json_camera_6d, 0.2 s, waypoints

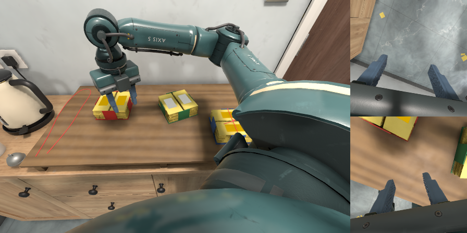R -156 -39 454, -3 68 73, 78 -44 45, 51. L -436 317 23, 0 71 70, 26 68 -69, 76. Base. Head -45 45. Camera 1283, 0 -71 -71
{"right": {"position": [-0.156, -0.039, 0.454], "rotation": [-0.629, -0.582, 0.516, 0.777, -0.443, 0.447], "gripper": 0.051}, "left": {"position": [-0.436, 0.317, 0.023], "rotation": [0.965, -0.186, 0.183, 0.261, 0.679, -0.686], "gripper": 0.076}, "base": [0.000, 0.000, 0.000], "head": [-0.785, 0.785]}

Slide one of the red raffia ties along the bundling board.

{"right": {"position": [-0.190, -0.014, 0.423], "rotation": [-0.686, -0.538, 0.490, 0.727, -0.484, 0.486], "gripper": 0.048}, "left": {"position": [-0.436, 0.317, 0.023], "rotation": [0.965, -0.186, 0.182, 0.261, 0.679, -0.686], "gripper": 0.076}, "base": [0.000, 0.000, 0.000], "head": [-0.783, 0.785]}
